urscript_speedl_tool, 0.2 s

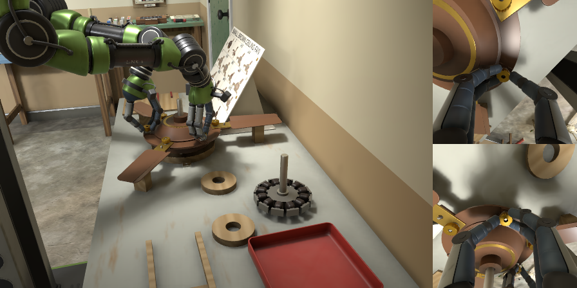R -55 439 946, -4 100 -6, -45 -7 -89, 13, tips 0 -16 144, 12 14 146, -12 14 146. L -219 439 1003, 5 100 2, -84 6 -54, 13, tips 0 15 144, 12 -14 146, -12 -15 146. Base. Camera 526, -2 45 89, 100 4 0

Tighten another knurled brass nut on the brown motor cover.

speedl(in_tool([0.000, 0.001, -0.011, -0.01, 0.09, -1.03]), a=5) # right
rq_move(224) # right
set_thumb([0.000, -0.031, 0.009]) # right
set_index([0.000, 0.023, 0.007]) # right
set_middle([0.000, 0.033, 0.007]) # right
speedl(in_tool([0.000, -0.004, -0.011, 0.01, -0.05, -0.95]), a=5) # left
rq_move(223) # left
set_thumb([0.000, 0.036, 0.010]) # left
set_index([0.000, -0.027, 0.006]) # left
set_middle([0.000, -0.029, 0.006]) # left
set_base([0.000, 0.000, 0.00])
